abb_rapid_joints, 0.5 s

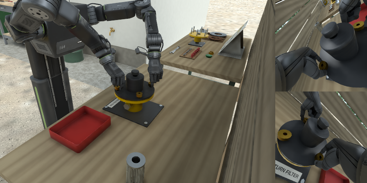R joints 121 17 -132 126 59 -64 124, 451 -52 135, -1 0 -100, 99 -11 -1, 10, tips 14 23 104, 12 56 105, 5 37 60, -8 33 53, -18 33 49. L joints 105 32 -121 93 101 -31 2, 566 63 134, 0 2 -100, -59 81 2, 11, tips 10 -23 104, 13 -56 105, 5 -37 59, -8 -34 52, -17 -33 48. Torso joints 756. Base. Camera 906 -682 572, -42 75 -51, 86 51 4
T_ROB_R: MoveAbsJ [120.6,16.8,-131.6,125.7,58.7,-63.7,124.3], vmax, fine, tool0;
T_ROB_R: g_MoveTo 10.3;
T_ROB_R: Set_thumb [13.8,23.2,104.1];
T_ROB_R: Set_index [12.5,55.7,104.6];
T_ROB_R: Set_middle [5.2,36.6,59.6];
T_ROB_R: Set_ring [-8.4,33.5,53.1];
T_ROB_R: Set_little [-17.6,33.0,48.6];
T_ROB_L: MoveAbsJ [105.1,31.6,-121.1,92.9,100.5,-30.9,2.3], vmax, fine, tool0;
T_ROB_L: g_MoveTo 10.7;
T_ROB_L: Set_thumb [10.1,-22.9,103.9];
T_ROB_L: Set_index [12.7,-55.7,104.8];
T_ROB_L: Set_middle [5.3,-36.6,58.7];
T_ROB_L: Set_ring [-8.4,-34.0,52.5];
T_ROB_L: Set_little [-17.3,-33.0,47.8];
Set_torso [755.7];
Set_base [0.0,0.0,0.0];

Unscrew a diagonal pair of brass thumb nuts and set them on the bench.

T_ROB_R: MoveAbsJ [116.1,36.2,-131.4,122.3,63.8,-27.7,49.2], vmax, fine, tool0;
T_ROB_R: g_MoveTo 0.0;
T_ROB_R: Set_thumb [15.9,49.1,94.3];
T_ROB_R: Set_index [16.7,31.6,94.7];
T_ROB_R: Set_middle [5.2,36.6,56.0];
T_ROB_R: Set_ring [-8.3,33.4,50.1];
T_ROB_R: Set_little [-17.3,33.0,45.4];
T_ROB_L: MoveAbsJ [106.0,23.5,-119.9,101.8,59.4,-61.7,95.2], vmax, fine, tool0;
T_ROB_L: g_MoveTo 0.0;
T_ROB_L: Set_thumb [18.4,-48.2,94.3];
T_ROB_L: Set_index [16.7,-31.4,94.9];
T_ROB_L: Set_middle [5.3,-36.6,54.4];
T_ROB_L: Set_ring [-8.3,-33.9,48.9];
T_ROB_L: Set_little [-17.2,-33.0,45.2];
Set_torso [757.2];
Set_base [-0.1,-0.1,0.0];
